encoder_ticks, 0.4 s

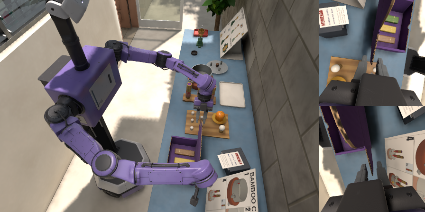R joints 81 28 106 45 -56 -111 -45, 661 -254 192, -3 20 -98, 99 12 0, 26. L joints 71 25 115 69 -65 -96 -16, 621 71 190, 5 -43 -90, -99 -12 0, 26. Torso joints 823. Base. Camera 625 -560 1042, -22 60 -77, 95 30 -4
2973,2369,3256,2562,1412,781,1539,26,2851,2334,3361,2832,1308,952,1864,26,823,0,0,2048

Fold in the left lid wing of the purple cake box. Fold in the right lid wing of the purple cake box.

2970,2371,3254,2566,1410,786,1537,0,2846,2331,3365,2831,1303,952,1864,0,823,0,0,2048
